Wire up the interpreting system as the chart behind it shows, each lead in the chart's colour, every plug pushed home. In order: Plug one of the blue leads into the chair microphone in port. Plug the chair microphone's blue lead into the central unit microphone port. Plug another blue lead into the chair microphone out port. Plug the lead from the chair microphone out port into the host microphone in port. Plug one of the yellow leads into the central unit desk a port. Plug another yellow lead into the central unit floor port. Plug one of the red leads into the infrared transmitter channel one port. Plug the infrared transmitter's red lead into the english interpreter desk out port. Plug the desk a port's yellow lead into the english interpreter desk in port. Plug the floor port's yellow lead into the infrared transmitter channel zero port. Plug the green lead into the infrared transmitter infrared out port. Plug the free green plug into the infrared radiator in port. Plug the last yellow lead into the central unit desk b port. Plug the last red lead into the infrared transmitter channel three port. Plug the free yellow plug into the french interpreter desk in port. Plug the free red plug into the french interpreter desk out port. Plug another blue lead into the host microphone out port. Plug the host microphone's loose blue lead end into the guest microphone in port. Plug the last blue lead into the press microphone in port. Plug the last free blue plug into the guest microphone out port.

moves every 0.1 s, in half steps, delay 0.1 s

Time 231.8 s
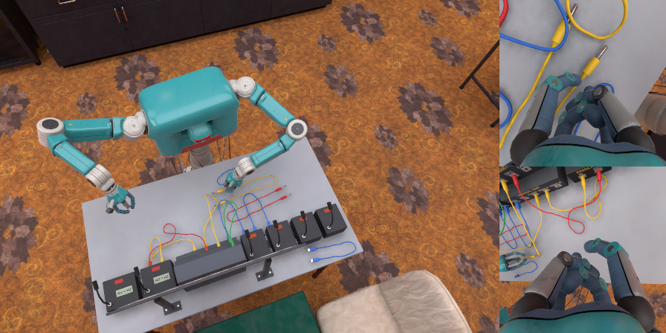C562 R382845377532591473430542558000t500518595i512500623m500484567r488500623e309794438 L477909430452586486417450477000t500482595i512500623m500516567r488500623e563842475

L493530501
L499516502
hold
hold
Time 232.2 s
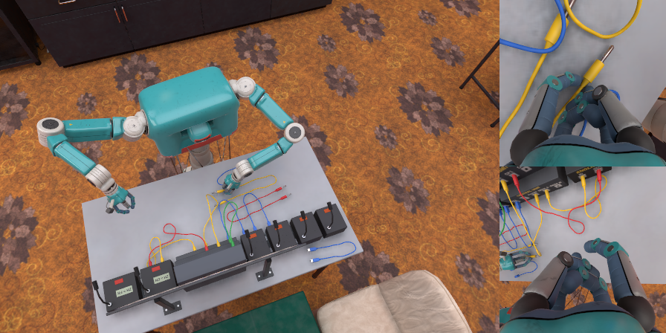C562 R382845377532591473430542558000t500518596i512500623m500484567r488500623e309794438 L476914430452587486417450477000t500482595i512500623m500516567r488500623e561846474

hold
L499498502
L499500502
hold
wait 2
